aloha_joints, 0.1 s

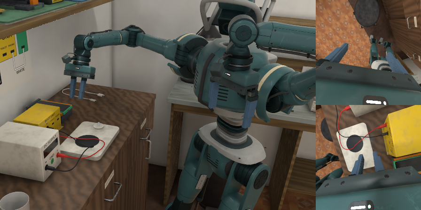R joints 101 77 -95 102 100 -73 -16, 475 -367 174, 29 25 -92, 65 -76 0, 27. L joints -4 128 34 117 -44 94 -138, 311 276 350, 0 0 -100, 0 -100 0, 110. Torso joints 477. Base. Camera 887 787 713, -52 -74 -43, -83 55 6
[-0.073, 2.233, 0.602, 2.045, -0.762, 1.633, -2.406, 1.00, 1.759, 1.351, -1.666, 1.788, 1.739, -1.273, -0.280, 0.24, 0.477, 0.000, 0.000, 0.000]

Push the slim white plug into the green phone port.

[-0.073, 2.233, 0.602, 2.045, -0.762, 1.633, -2.406, 1.00, 1.747, 1.425, -1.644, 1.741, 1.810, -1.351, -0.567, 0.24, 0.477, 0.000, 0.000, 0.000]
